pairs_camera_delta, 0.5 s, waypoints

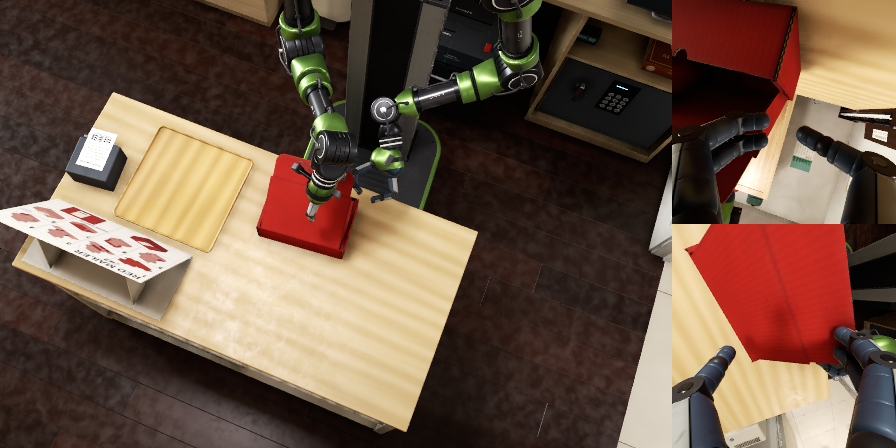R -26 -69 1677, 4 16 99, 52 -85 12, 109, tips 0 -64 145, 12 62 146, -12 63 147. L 76 -67 1778, -51 85 9, 86 51 4, 26, tips 0 21 129, 12 -22 130, -12 -23 130. Base. Camera 2548, 1 -32 -95

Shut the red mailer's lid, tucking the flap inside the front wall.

R: position x=+0 y=+0 z=+0 rotation rx=-0.1 ry=+0.0 rz=+0.0 grip=+1 thumb thumb_x=+0 thumb_y=+0 thumb_z=+0 index index_x=+0 index_y=+1 index_z=+0 middle middle_x=+0 middle_y=+0 middle_z=+0 | L: position x=+33 y=+36 z=-19 rotation rx=+36.2 ry=+11.6 rz=-6.2 grip=-1 thumb thumb_x=+0 thumb_y=+0 thumb_z=+0 index index_x=+0 index_y=+1 index_z=+0 middle middle_x=+0 middle_y=+2 middle_z=+0 | base forward=+0 left=+0 turn_left=+0.0
